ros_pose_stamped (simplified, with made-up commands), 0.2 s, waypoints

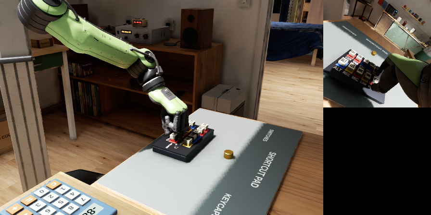R 276 -505 60, 0 -2 -100, 48 -87 1, 15, tips 15 26 125, 15 67 126, 7 44 72, -10 41 65. Base. Camera -91 -1170 445, 41 83 -37, 90 -44 0
pose: {position: {x: 0.2759, y: -0.5047, z: 0.0596}, orientation: {x: 0.968, y: 0.250, z: -0.003, w: 0.008}}
gripper: {position: 0.0147}
thumb: {thumb_x: 0.0145, thumb_y: 0.0258, thumb_z: 0.1249}
index: {index_x: 0.0152, index_y: 0.0674, index_z: 0.1256}
middle: {middle_x: 0.0067, middle_y: 0.0436, middle_z: 0.0718}
ring: {ring_x: -0.0104, ring_y: 0.0406, ring_z: 0.0652}
base: {forward: 0.0000, left: 0.0000, turn_left: 0.000}

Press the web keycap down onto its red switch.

pose: {position: {x: 0.2732, y: -0.5013, z: 0.0685}, orientation: {x: 0.968, y: 0.250, z: -0.003, w: 0.008}}
gripper: {position: 0.0137}
thumb: {thumb_x: 0.0155, thumb_y: 0.0268, thumb_z: 0.1249}
index: {index_x: 0.0150, index_y: 0.0672, index_z: 0.1255}
middle: {middle_x: 0.0057, middle_y: 0.0433, middle_z: 0.0734}
ring: {ring_x: -0.0104, ring_y: 0.0404, ring_z: 0.0660}
